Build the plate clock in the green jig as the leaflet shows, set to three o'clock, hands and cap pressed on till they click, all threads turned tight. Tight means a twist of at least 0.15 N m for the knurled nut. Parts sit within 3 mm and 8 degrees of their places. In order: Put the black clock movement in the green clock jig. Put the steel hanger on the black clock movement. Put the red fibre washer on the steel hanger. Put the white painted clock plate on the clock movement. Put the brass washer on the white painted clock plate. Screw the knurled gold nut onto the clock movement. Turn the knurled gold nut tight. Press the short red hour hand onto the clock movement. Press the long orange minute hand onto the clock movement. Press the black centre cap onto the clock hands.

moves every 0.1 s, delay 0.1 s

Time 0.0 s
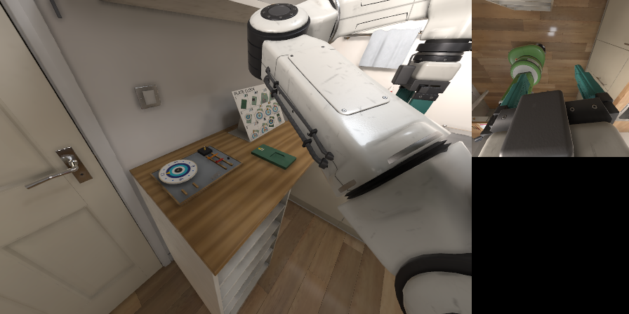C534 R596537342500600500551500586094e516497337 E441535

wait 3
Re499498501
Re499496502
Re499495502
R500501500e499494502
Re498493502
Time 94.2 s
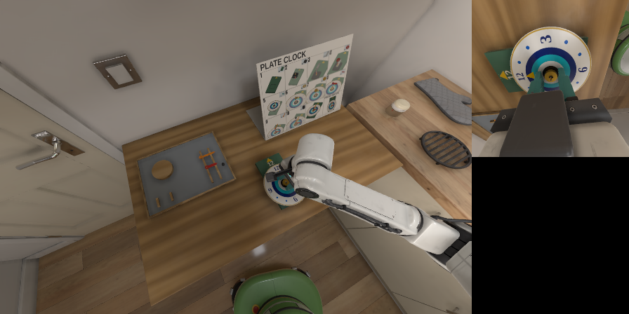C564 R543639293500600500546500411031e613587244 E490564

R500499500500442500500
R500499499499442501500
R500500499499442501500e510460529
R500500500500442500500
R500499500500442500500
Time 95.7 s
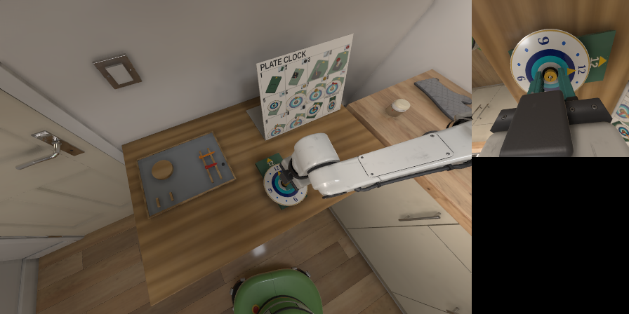C564 R543638293500600500457500590031e616535282 E490564

hold
R500500500
hold
hold
R500500500500500500494
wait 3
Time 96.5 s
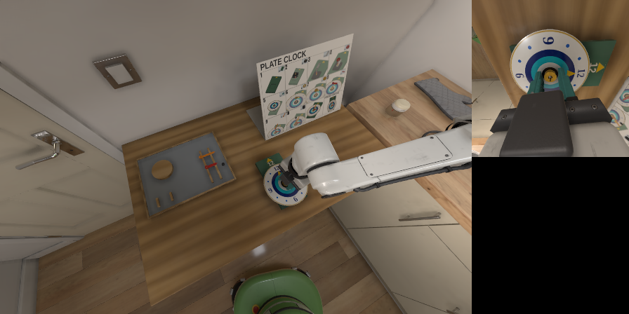C564 R543638293500600500446500584031e616536281 E490564

hold
R500499500500500500494
hold
R500499500500500500494
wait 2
R500499500500508500500
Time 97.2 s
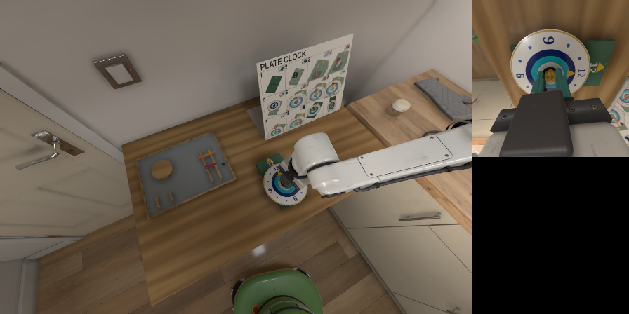C564 R543638293500600500446500584022e616536281 E490564

R500500500500522500500
R500500500500536500500
R500500499500548500500
R500500499500556500500
R500500500500558500500
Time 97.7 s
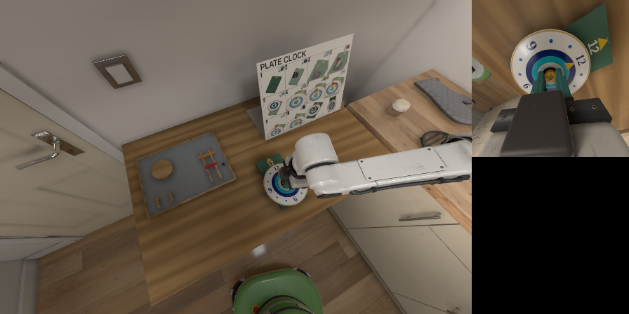C564 R543638293500600500502500600022e620545275 E490564

R500500500500558500500
R500500500500558500500
R500500499500558500500e498536473
R500500499500558500500
R500500499500558500500
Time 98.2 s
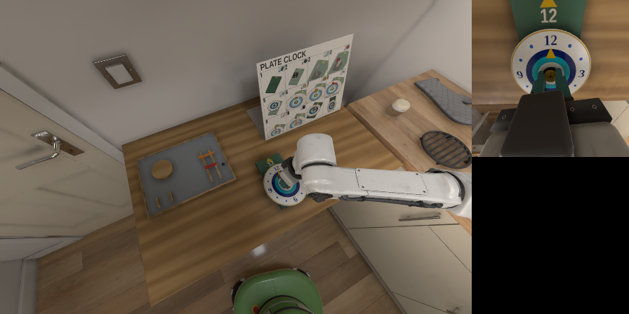C564 R543638293500600500589500546022e621566260 E490564

R499500500500558500500
R499500500500558500500
R499500500500558500500
R500500499500558500500e478535472
R500500499500558500500
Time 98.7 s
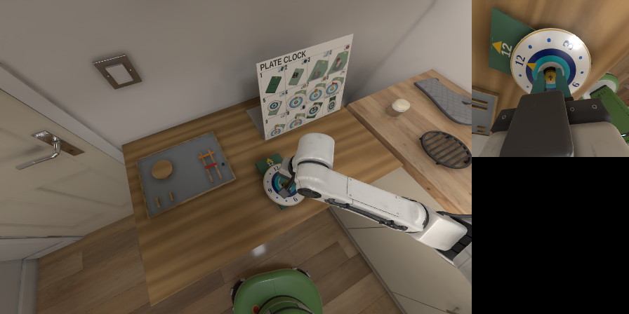C564 R543638293500600500583500445022e613587245 E490564

R499500500500558500500
R499500500500558500500
R499500500500553500500
R499500500500544500500
R499500500500529500500e481512489
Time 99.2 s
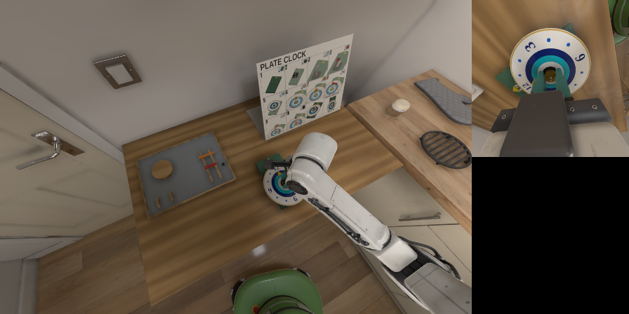C564 R543638293500600500497500400022e596604231 E490564

R499500500500513500500
hold
hold
R499500500500500500510
R499500500500500500509
hold
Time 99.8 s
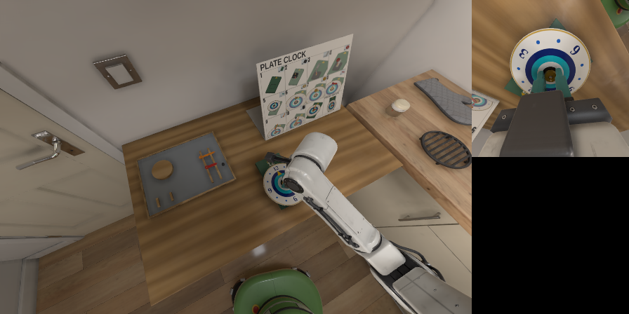C564 R543639293500600500478500403022e591607229 E490564

hold
R500500500501497500500
R501500500501485500500
R501500499500471500500
R500500499499457500500
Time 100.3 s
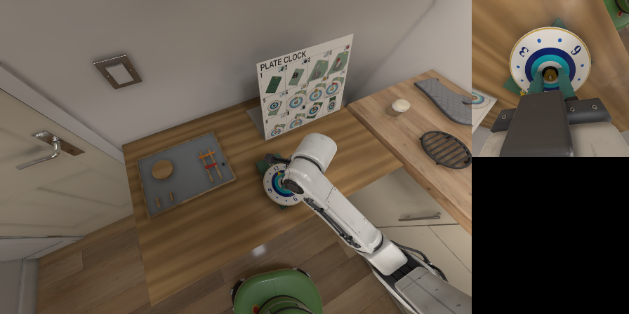C564 R543639293500600501486501401031e593606229 E490564

R500499500500447500500
R500499500500443500500e537466528
R500499500500442500500
R500500500499442501500
R500500500499442501500
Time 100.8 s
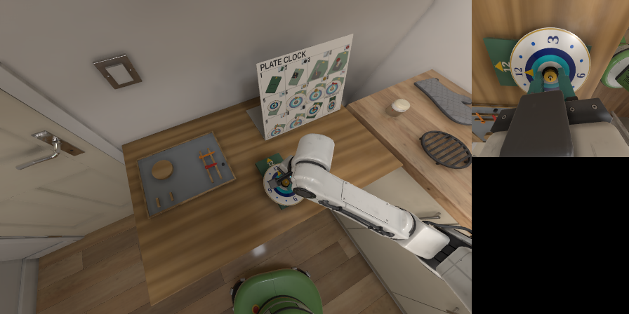C564 R543639293501600501572500430031e610591242 E490564

R500499500500442500500
R500499500500442500500
R500499500500443501500e513459530
R500500499500442501500
R500499500500442500500
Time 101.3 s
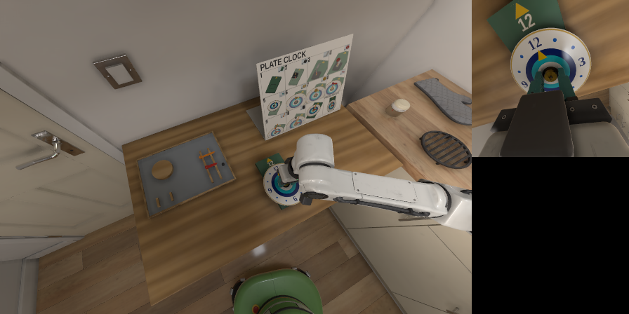C564 R543639293500600500598500519031e620571257 E490564

R500499500500442500500
R500499500500442500500
R500499500500442500500
R500500499499442500500
R500500499499444500500
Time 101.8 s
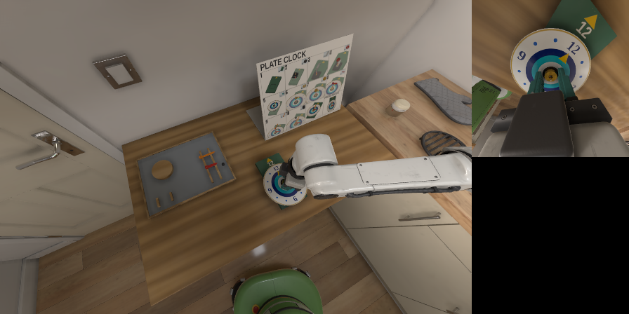C564 R543638293500600500521500598031e621551271 E490564

R500499500500452500500e490467522
R500499500500462500500
R500499500500478500500
hold
R500500500
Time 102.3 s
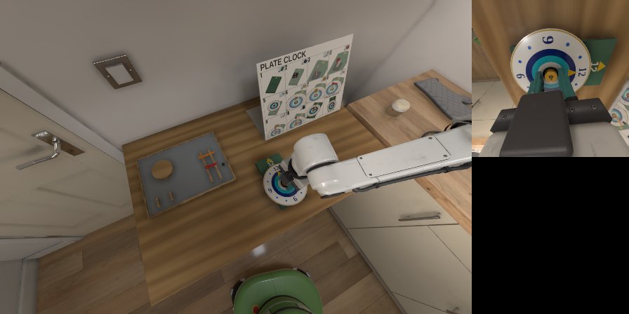C564 R543638293500600500447500585031e616536282 E490564

hold
hold
hold
R500500500500500500494
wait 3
R500499500500500500494
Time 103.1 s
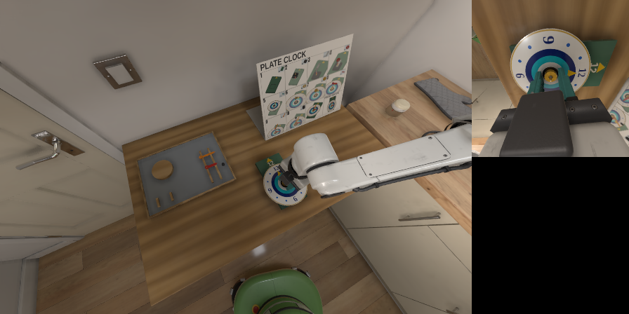C564 R543639293500600500446500584029e616536282 E490564

R500499500500500500494
R500499500500500500494
hold
R500499500500508500500
R500499499500521500500
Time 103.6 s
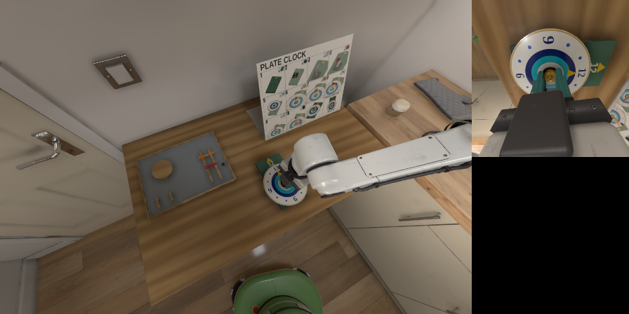C564 R543639293500600500447500585022e616536282 E490564

R500499499500536500500
R499500500500549500500
R499500500500556500500
R499500500500558500500
R499500500500558501500
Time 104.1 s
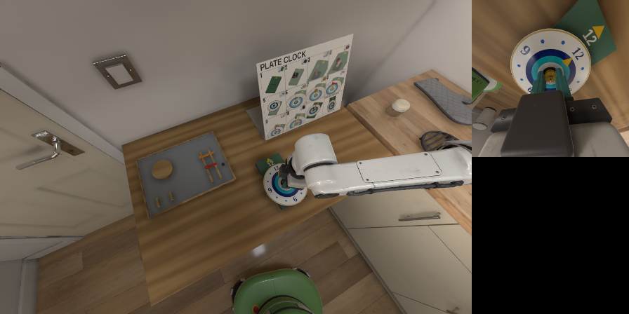C564 R543639293500600500513500599022e620550273 E490564

R499500500500558501500e502536473
R500500499500558500500
R500500499500558500500
R499500500500558500500
R499500500500558500500
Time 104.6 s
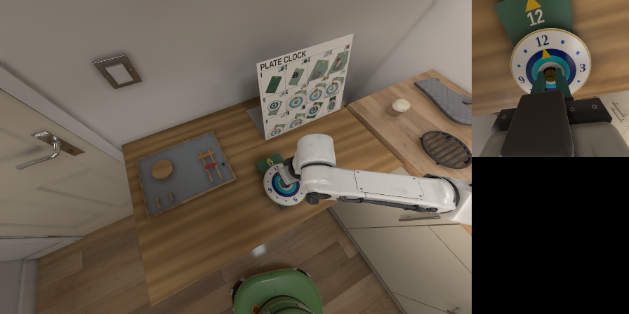C564 R543638293500600500596500526022e621569258 E490564

R499500500500558500500
R500500499500558500500
R500500500500558500500e477535472
R499500500500558500500
R499500500500558500500
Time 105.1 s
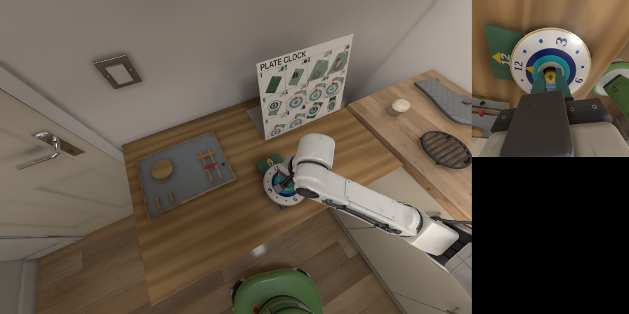C564 R543639293500600500570500428022e611590242 E490564

R499500500500558500500
R499500500500553500500
R499500500500544500500e471521482
R500500499500530500500
R500500499500514500500
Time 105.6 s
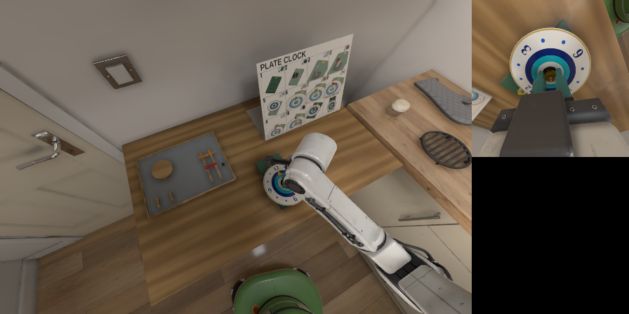C564 R543639293500600500490500400022e594605230 E490564

hold
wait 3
R499500500500499500510
R499500500500500500509
hold
hold
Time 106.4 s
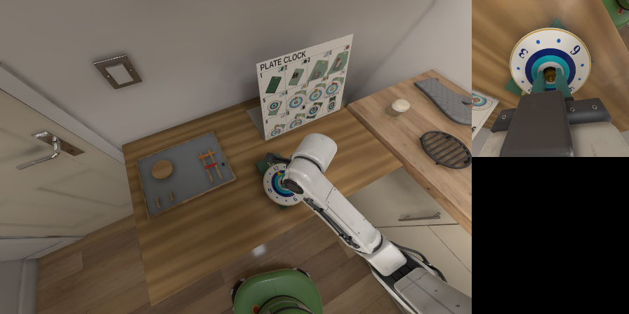C564 R543639293500600500478500402022e592607228 E490564

hold
hold
R501499500500492500500
R501500500500478500500
R500500500500464500500
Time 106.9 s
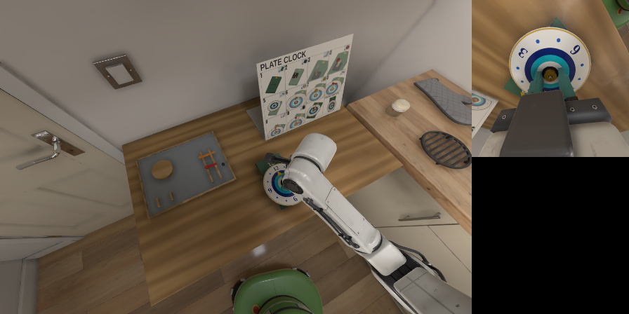C564 R543639293500600500479500402031e592606229 E490564

R499500500500451500500
R500499500500444500500e537468526
R500499500500442500500
R500499500500442501500
R500499500499443501500
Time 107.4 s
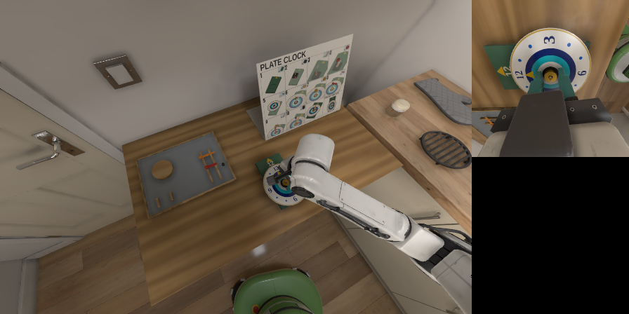C564 R543639293501600501555500417031e608593240 E490564

R501499499499443500500e523461530
R500500499500442500500
R500500500500442501500
R500500500500442501500
R500499500500442500500
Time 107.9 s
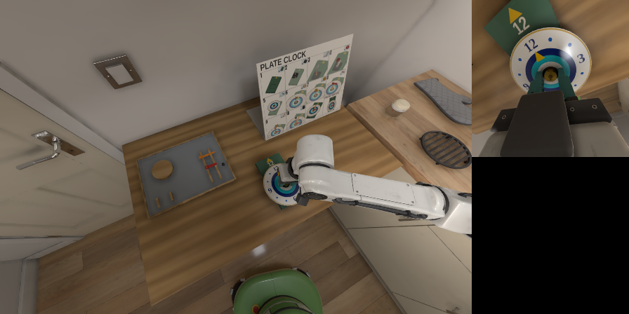C564 R543639293500600500598500519031e620573255 E490564

R500499500500442500500
R500499500500442500500e500460530
R500499500500442500500
R500499499500442500500
R500499500499442500500
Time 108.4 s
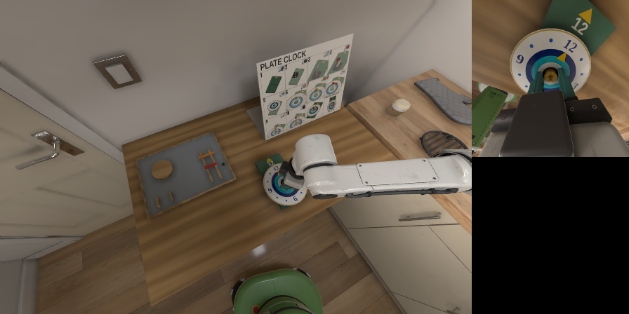C564 R543638293500600500531500595031e621552271 E490564

R500500500499447500500
R500500500500457500500
R500499499500471500500
R500499500500486500500
hold
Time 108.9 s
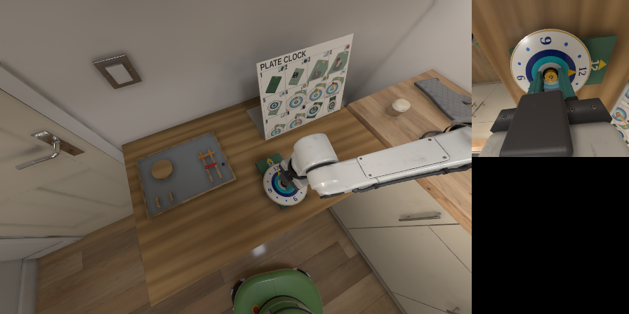C564 R543638293500600500449500586031e616537281 E490564

hold
hold
R500500500500501501494
hold
R500500500500500500500
hold
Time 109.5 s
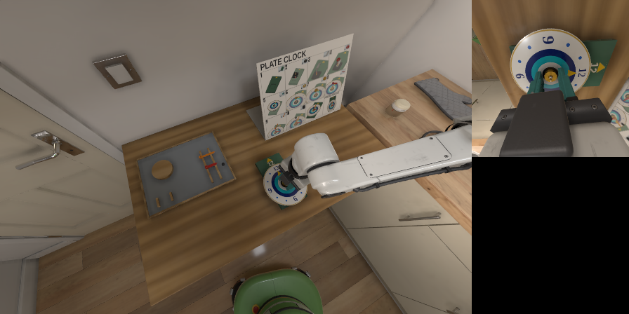C564 R543638293500600500447500585031e617537281 E490564

R500499500500500500494
R500499499500500500494
R500499500500500500494
hold
R500499500500508500500
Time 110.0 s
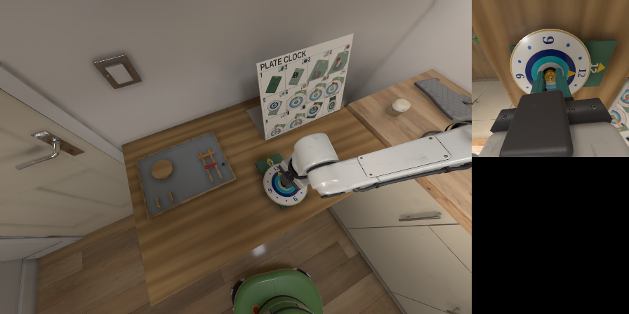C564 R543639293500600499446500584022e616537281 E490564

R500499500500521500500e505511492
R500499499500536500500
R500499500500549500500
R500500500500556500500
R499500500500557500500e507535475
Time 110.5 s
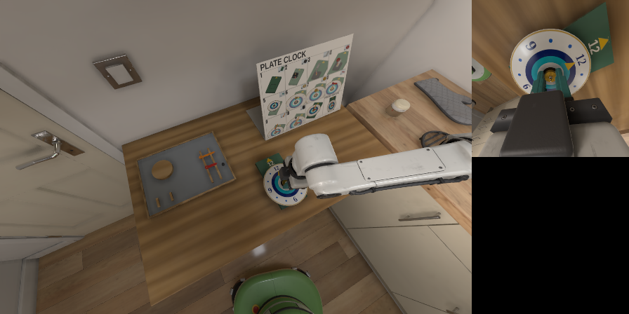C564 R543639293500600500503500600022e620546275 E490564

R499500500500558500500
R500500500500558500500
R500500499500558500500
R499500499500558500500
R499500500500558500500e492538473
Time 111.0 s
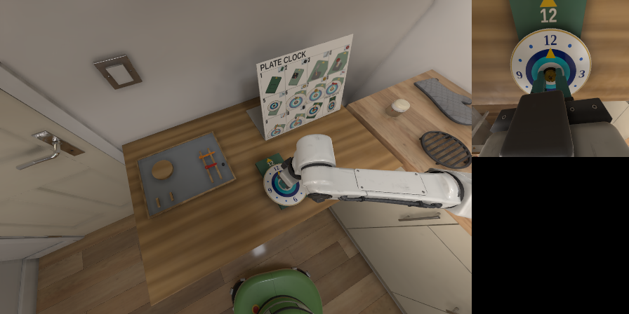C564 R543639293500600500589500546022e621566261 E490564

R499500500500558500500
R500500500500558500500
R500500499500558500500
R499500499500558501500
R499500500500558500500e473535472
